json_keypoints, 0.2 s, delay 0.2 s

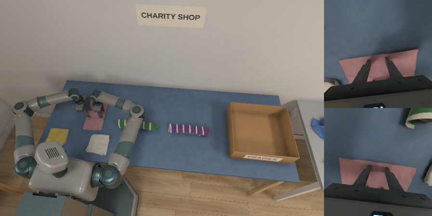R 617 37 838, -1 12 -99, -100 -5 0, 54. L 612 138 837, 0 -11 -99, 100 5 0, 54. Base. Camera -157 -568 2245, 53 7 -85, 11 -99 -2
{"right": {"points": [618.1, 22.6, 956.9, 654.4, 38.7, 837.8, 580.4, 35.1, 837.8]}, "left": {"points": [611.5, 152.0, 956.6, 648.6, 140.1, 837.3, 575.0, 136.5, 837.5]}, "base": [0.0, 0.0, 0.000]}

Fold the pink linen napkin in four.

{"right": {"points": [618.6, 23.7, 952.3, 654.8, 40.0, 833.1, 580.8, 36.0, 833.2]}, "left": {"points": [612.3, 151.6, 951.1, 649.5, 139.7, 831.8, 575.8, 136.1, 832.0]}, "base": [-0.1, 0.2, 0.000]}
